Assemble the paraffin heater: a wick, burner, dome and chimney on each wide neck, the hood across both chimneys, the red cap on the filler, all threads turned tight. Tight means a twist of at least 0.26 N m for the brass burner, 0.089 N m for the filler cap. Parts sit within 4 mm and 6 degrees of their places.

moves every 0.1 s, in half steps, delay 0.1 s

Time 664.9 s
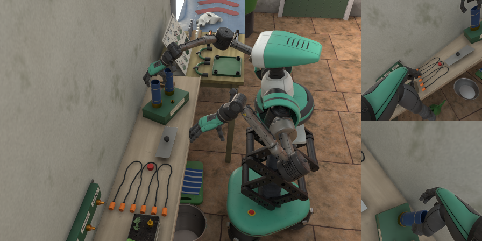C542 R468769623499599516401501490063t515508624i524585626m507586626r490540566l478539559e557734674 L526747500500600500599500485096t515512623i521394624m504394625r487393622l472396602e604756467

R524522402493488499500
R522526402493488499500
R523534404493488499500
R522540407493488499500e490516463
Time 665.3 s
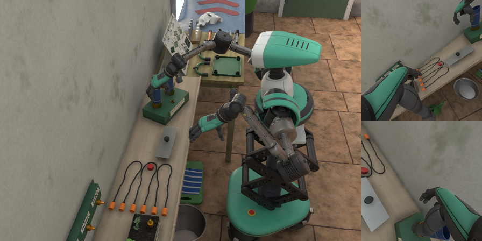C542 R473774601499599511402501481063t515508624i524585626m507586626r490540566l478539559e554736665 L526747500500600500599500485096t515512623i521394624m504394625r487393622l472396602e604756467

R522546411493488499500e489518461
R521554416493488499500e490522463
R519566421493488499500e488532464
R514572434493488499500e490538472
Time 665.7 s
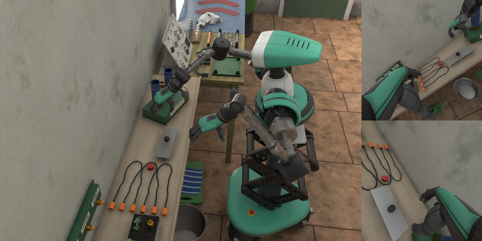C542 R478785582499600507404501473063t515508624i524585626m507586626r490540566l478539559e552740657 L526747500500600500599500485096t515512623i521394624m504394625r487393622l472396602e604756467

R511576447493490499500e491544480
R510572463493492499500e490556487
R508564479493492499500
R505544491496494500500
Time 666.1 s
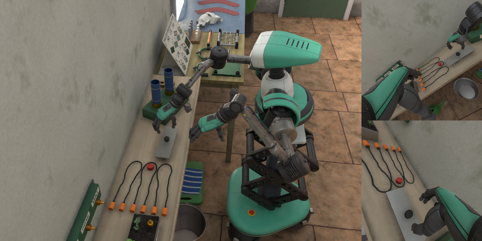C542 R480801572500600502406501466063t515508624i524585626m507586626r490540566l478539559e549750651 L526747500500600500599500485096t515512623i521394624m504394625r487393622l472396602e604756467

R501528497497496499500
R500514500
hold
hold
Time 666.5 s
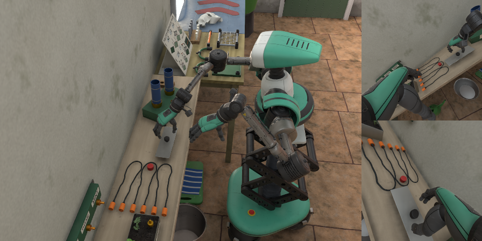C542 R480807571500600500407500463063t515508624i524585626m507586626r490540566l478539559e549754652 L526747500500600500599500485096t515512623i521394624m504394625r487393622l472396602e604756467

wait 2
R500510500t500504500i500496500m500496500
R498524501t500506500i500491500m500490500
R498534501i500495500m500495500
R500536500t500505500i500495500m500494500
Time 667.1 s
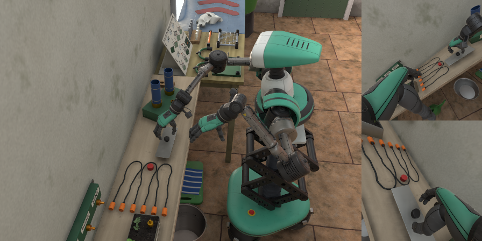C542 R480811571500600500407500463051t515513624i524579626m507578626r490540566l478539559e549757652 L526747500500600500599500485096t515512623i521394624m504394625r487393622l472396602e604756467

R502530499t500504500i500497500e500526500
R502518499t500504500e501524502
R501508502t500503500i500498500m500497499e501514502
Rt501514498i499492499m499493498r500500498l501500499
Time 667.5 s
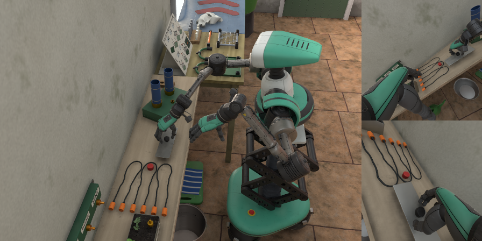C542 R480816571500600500407500463044t515517624i524576626m507576626r490540566l478539559e549761652 L526747500500600500599500485096t515512623i521394624m504394625r487393622l472396602e604756467

R500500500t500502500i500498500m500498500r499500500l501500500
Rt500499500i500501500m500502500r500500501l500500501
Rt499498501i500498500m500499501r500500501
Rt500503500i500495500m500496500
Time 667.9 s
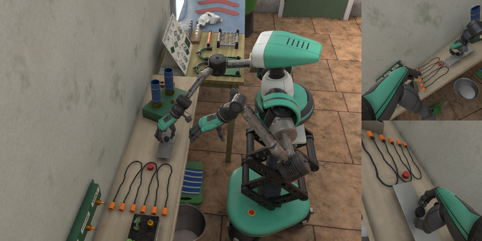C542 R480816571500600500407500463038t515520624i524574625m506574625r490540566l479539559e549761652 L526747500500600500599500485096t515512623i521394624m504394625r487393622l472396602e604756467

R500498500500498500500t500504500
Rt500505500i500495500m500495500
R500500500500498500500i500495500m500495500
R501500502500498500500t500503500i500495500m500495500
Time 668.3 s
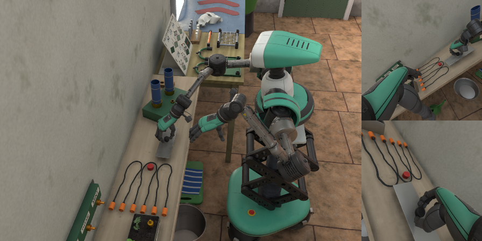C542 R480816571500600500407500463027t515525624i524567625m506568625r490540566l478539560e549761652 L526747500500600500599500485096t515512623i521394624m504394625r487393622l472396602e604756467

R501500502500498500500t500504500i500495500m500495500
Rt500504500i500495500m500499500
Rt500499500i500495500m500501500
Rt500506499i500497499m500497499l501500499
